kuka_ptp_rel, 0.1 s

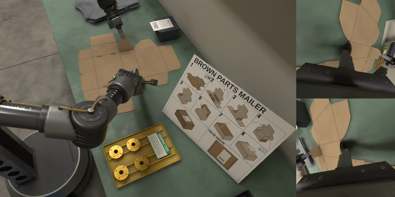R joints 75 30 -98 78 -35 -1 -33, 652 -117 46, 31 53 -79, -11 -80 -58, 0. L joints 80 25 -109 53 -34 31 -52, 693 181 48, 16 -60 -79, -11 -80 59, 0. Torso joints 816. Base. Camera 435 -743 899, 22 51 -83, 92 -39 0

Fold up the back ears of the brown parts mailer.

R: PTP_REL {A1 1.65, A2 -2.97, A3 -0.57, A4 -1.23, A5 -3.12, A6 -1.39, A7 1.60}
L: PTP_REL {A1 1.33, A2 -1.35, A3 -0.34, A4 2.11, A5 -1.71, A6 -3.77, A7 1.52}
